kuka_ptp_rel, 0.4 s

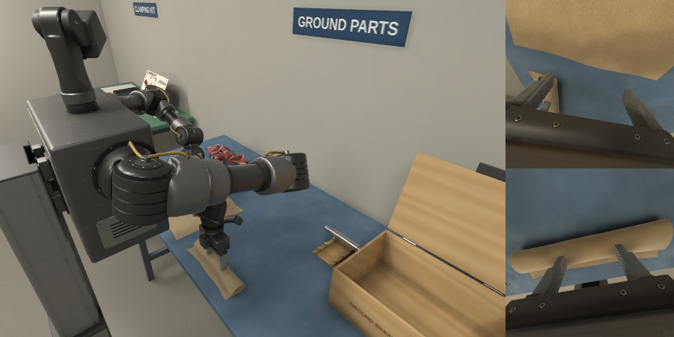R joints 77 4 -119 123 -72 -27 29, 295 -84 43, 0 0 -100, -1 -100 0, 79. L joints 79 38 -114 119 -41 -15 70, 397 132 79, 0 -43 -90, 100 -1 0, 110. Torso joints 864. Base. Camera -59 -743 803, 53 69 -49, 78 -62 -1

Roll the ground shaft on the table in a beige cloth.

R: PTP_REL {A1 0.09, A2 -2.71, A3 -3.03, A4 1.99, A5 1.19, A6 -1.82, A7 4.44}
L: PTP_REL {A1 0.04, A2 -0.04, A3 0.02, A4 -0.16, A5 -0.03, A6 0.18, A7 -0.01}
